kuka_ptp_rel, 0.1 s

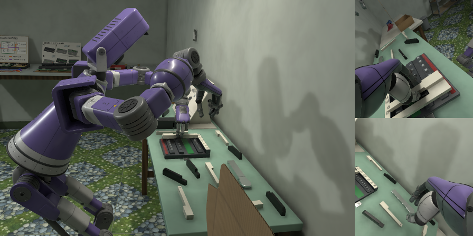R joints 131 64 -68 114 -96 87 -144, 504 -231 1092, 0 0 -100, 97 24 0, 26, tips 15 26 124, 24 68 126, 6 67 125, -10 40 66. L joints 119 48 -92 104 109 -61 -41, 473 95 882, -1 8 -100, 2 100 8, 10, tips 15 -34 124, 24 -59 125, 6 -59 125, -10 -42 56. Torso joints 355. Base. Camera 191 -1229 1415, 19 93 -32, 98 -18 5

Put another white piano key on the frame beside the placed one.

R: GRIP(26.3)
L: PTP_REL {A1 -0.16, A2 0.00, A3 -0.03, A4 -0.02, A5 -0.11, A6 0.11, A7 -0.06}
L: GRIP(0.0)
